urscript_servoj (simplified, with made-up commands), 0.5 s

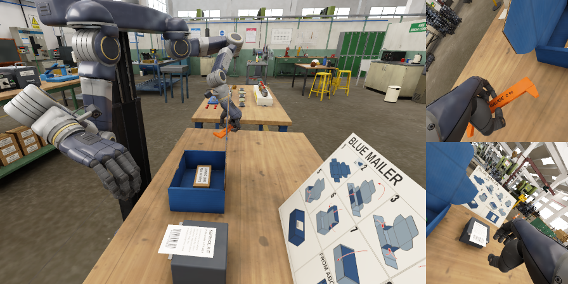R joints 87 16 -26 111 56 -91 -50, 377 -441 993, 32 0 -95, 94 13 32, 35, tips 15 22 124, 21 72 125, 5 72 125, -13 72 122, -27 74 109. L joints 50 90 -126 124 39 -61 88, 358 179 906, -20 8 -98, -98 8 21, 12, tips 17 -28 107, 17 -65 108, 6 -45 62, -10 -42 56, -22 -42 51. Torso joints 638. Base. Camera 702 -684 1262, -40 82 -41, 90 44 0
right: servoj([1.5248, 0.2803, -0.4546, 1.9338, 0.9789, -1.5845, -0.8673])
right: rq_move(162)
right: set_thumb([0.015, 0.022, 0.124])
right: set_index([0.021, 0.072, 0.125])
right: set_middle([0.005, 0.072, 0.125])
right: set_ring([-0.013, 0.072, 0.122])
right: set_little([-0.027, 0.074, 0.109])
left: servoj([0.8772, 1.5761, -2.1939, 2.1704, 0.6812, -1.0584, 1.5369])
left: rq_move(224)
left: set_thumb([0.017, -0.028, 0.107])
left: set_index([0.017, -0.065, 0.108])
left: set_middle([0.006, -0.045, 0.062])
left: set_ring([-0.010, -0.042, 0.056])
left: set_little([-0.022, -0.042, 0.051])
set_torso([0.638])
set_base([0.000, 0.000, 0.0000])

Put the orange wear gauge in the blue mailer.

right: servoj([1.5254, 0.2781, -0.4545, 1.9322, 0.9787, -1.5829, -0.8711])
right: rq_move(163)
right: set_index([0.021, 0.071, 0.125])
right: set_middle([0.005, 0.073, 0.125])
right: set_ring([-0.013, 0.073, 0.122])
left: servoj([0.4683, 1.3776, -2.0138, 2.2860, 0.7034, -1.5776, 1.9825])
left: rq_move(255)
left: set_thumb([0.017, -0.033, 0.104])
left: set_index([0.019, -0.058, 0.105])
left: set_little([-0.022, -0.042, 0.050])
set_torso([0.639])
set_base([0.000, 0.000, -0.0001])
